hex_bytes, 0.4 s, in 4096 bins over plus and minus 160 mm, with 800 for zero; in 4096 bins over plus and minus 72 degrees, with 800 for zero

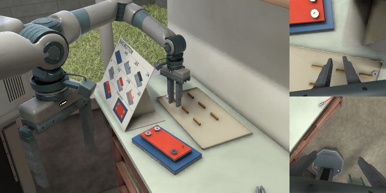R -190 457 532, 0 100 0, -57 0 -83, 128. L 92 720 1189, -1 100 0, -66 0 75, 32. Camera 809, -3 50 87, 100 5 0

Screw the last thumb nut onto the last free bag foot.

800801800800800800000493B508167FA7FD446C05
